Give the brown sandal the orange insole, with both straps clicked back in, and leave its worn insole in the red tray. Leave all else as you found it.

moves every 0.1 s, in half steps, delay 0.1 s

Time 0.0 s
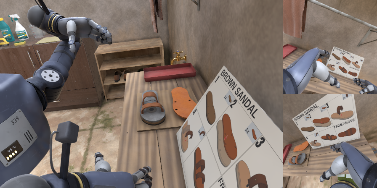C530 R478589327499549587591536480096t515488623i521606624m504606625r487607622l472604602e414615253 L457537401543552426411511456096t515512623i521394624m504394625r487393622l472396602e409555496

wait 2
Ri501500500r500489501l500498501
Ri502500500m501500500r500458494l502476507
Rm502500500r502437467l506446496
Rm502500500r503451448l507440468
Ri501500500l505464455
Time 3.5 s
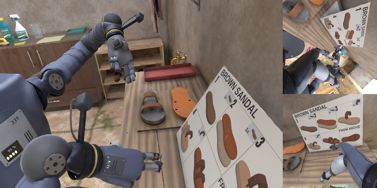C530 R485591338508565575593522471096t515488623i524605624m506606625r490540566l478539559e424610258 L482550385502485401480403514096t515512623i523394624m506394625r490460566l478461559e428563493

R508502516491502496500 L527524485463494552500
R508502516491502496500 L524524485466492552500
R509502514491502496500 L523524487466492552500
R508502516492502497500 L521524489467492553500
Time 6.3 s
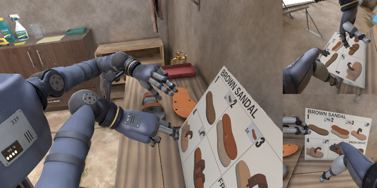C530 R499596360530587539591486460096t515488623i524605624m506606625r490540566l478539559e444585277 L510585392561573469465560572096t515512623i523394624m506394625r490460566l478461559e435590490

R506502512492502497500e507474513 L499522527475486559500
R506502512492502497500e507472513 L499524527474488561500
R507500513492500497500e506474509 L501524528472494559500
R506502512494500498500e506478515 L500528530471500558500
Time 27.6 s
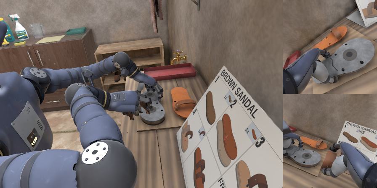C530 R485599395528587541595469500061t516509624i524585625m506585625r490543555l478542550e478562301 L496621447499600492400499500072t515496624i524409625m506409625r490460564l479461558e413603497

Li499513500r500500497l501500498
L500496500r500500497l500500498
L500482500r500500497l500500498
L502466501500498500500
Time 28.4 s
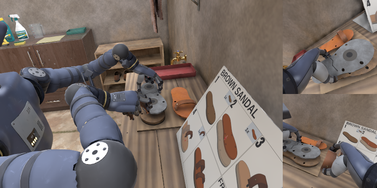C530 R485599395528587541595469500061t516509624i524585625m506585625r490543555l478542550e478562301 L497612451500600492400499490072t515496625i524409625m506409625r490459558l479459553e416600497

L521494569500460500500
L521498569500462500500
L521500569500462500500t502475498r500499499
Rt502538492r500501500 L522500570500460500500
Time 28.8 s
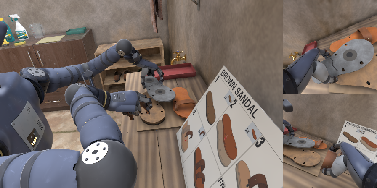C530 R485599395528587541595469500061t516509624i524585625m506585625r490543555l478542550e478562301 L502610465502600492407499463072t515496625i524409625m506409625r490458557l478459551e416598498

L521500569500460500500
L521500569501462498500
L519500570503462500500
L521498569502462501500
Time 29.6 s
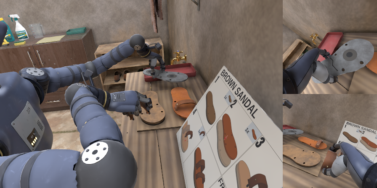C530 R485599395528587541595469500061t515509624i524585625m506585625r490543555l478542550e478562301 L511611495507600494443499418072t515496624i524409625m506409625r490458556l478459551e422597496

L522498570500462500500e531486486
L521500569500460500500
L521500569501460498500
L522500567501462498500
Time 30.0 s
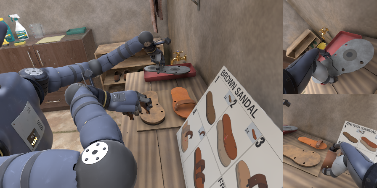C530 R485599395528587541595469500061t515509624i524585625m506585625r490543555l478542550e478562301 L516611510507600496469498405072t515496624i524409625m506409625r490458556l478459551e428594492

L522504567503462500500
L520514560503464500500
L512528540501472498500
L505534519500482500500
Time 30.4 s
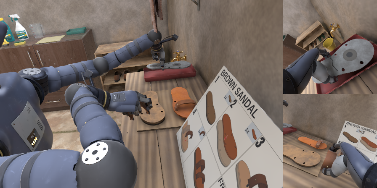C530 R485599395528587541595469500061t515509624i524585625m506585625r490543555l478542550e478562301 L520613524508600498495499400072t515496624i524409625m506409625r490458556l478459551e438590487

L502526507
hold
L500500497501500498500
hold
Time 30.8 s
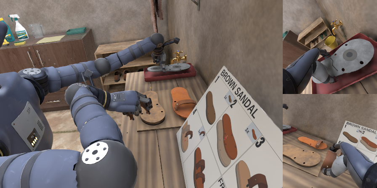C530 R485599395528587541595469500061t515509624i524585625m506585625r490543555l478542550e478562301 L520617525508600499500499400072t515496624i524409625m506409625r490458556l478459551e440590484

hold
L498520499501500496500
L495540496502500494500
L494542498502498494500
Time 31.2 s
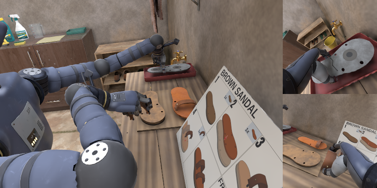C530 R485599395528587541595469500061t515509624i524585625m506585625r490543555l478542550e478562301 L520620525510599499500499400072t515496624i524409625m506409625r490458556l478459551e439592485

L497530500
L500514500
L501504498
L501502498
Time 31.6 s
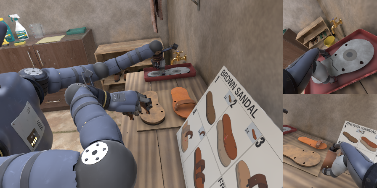C530 R485599395528587541595469500061t515509624i524585625m506585625r490543555l478542550e478562301 L520625525512599500501500400072t515496624i524409625m506409625r490458556l478459551e436596486

hold
Lt500481499i500510500m500509499r500499500
Lt500494500i500503500m500503500
L500500500t500501500i500499500m500499500r500501500
Lt500502500i500498500m500498500r500501500
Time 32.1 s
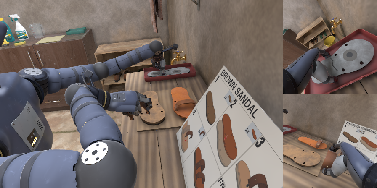C530 R485599395528587541595469500061t515509624i524585625m506585625r490543555l478542550e478562301 L520625525512599501501500400073t515497624i524409625m506409625r490457556l478459551e436596486

Lt500502500i500497500m500496500
L500498500t500503500i500496500m500495500
L500494500t501511499i500489499m500487500r500500503l500500503
L500478500t501511499i500490499m500488500r500501504l500501503
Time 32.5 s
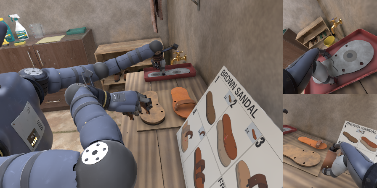C530 R485599395528587541595469500061t515509624i524585625m506585625r490543555l478542550e478562301 L520625525512599500501500400080t515500624i524406625m506405625r490458556l478459551e436596486

L501456498500502500500m500493500r500501507l501502506
L502440491500512500500i500498500m500499500l500501503e497470510
L502438481500524500500r500501504l500500503e488476516
L502452464500532500500r500500502l500500502
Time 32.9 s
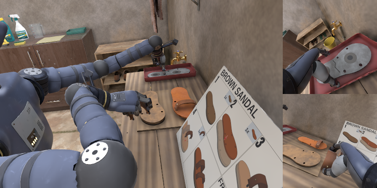C530 R485599395528587541595469500061t515509624i524585625m506585625r490543555l478542550e478562301 L520617524512599500498500400096t515511623i524395624m506394625r490459563l478460556e437592487

L507470448498536499500r500500502
L507486438498538499500
L507494435498538499500l501500501
L508500433498538499500
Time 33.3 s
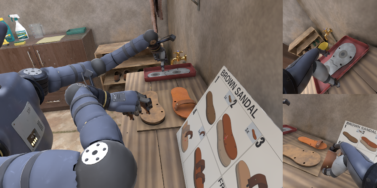C530 R485599395528587541595469500061t515509624i524585625m506585625r490543555l478542550e478562301 L521610514512599497472500404096t515511623i524395625m506394625r490460566l478460558e433592490

L510500434500538497500
L509500432500538497500l500501501
L509500432500536500500
L509500432500536500500
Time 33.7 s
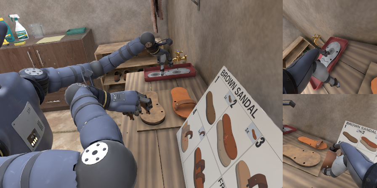C530 R485599395528587541595469500061t515509624i524585625m506585625r490543555l478542550e478562301 L523610499512599493447501415096t515511623i524395625m506394625r490460566l479461559e430595491

L509500432498538499500e496502502
L508500433498538499500
L508500436498538499500
L509502432498538499500
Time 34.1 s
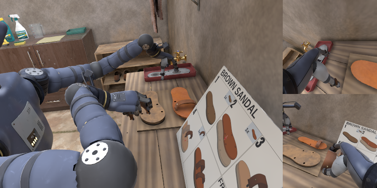C530 R485599395528587541595469500061t515509624i524585625m506585625r490543555l478542550e478562301 L525610485510599490426501433096t515511623i524395625m506394625r490460566l479461560e430596490

L509500432498538499500
L509500432498536499500
L508500433500536497500
L510502434500538497500
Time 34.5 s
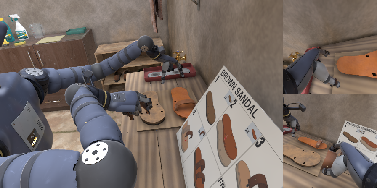C530 R485599395528587541595469500061t515509624i524585625m506585625r490543555l478542550e478562301 L527610470508599487410501456096t515511623i524395625m506394625r490460566l479461560e432598488

L513506434498538499500
L514514435500538500500
L515522441500536500500
L516528449498528499500
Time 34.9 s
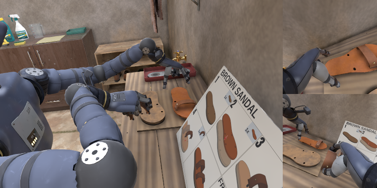C530 R485599395528587541595469500061t515509624i524585625m506585625r490543555l478542550e478562301 L529611456505599485402502483096t515511623i524395625m506394625r490460566l479461560e435600485

L515530461498518499500
L509520479500510500500
hold
hold
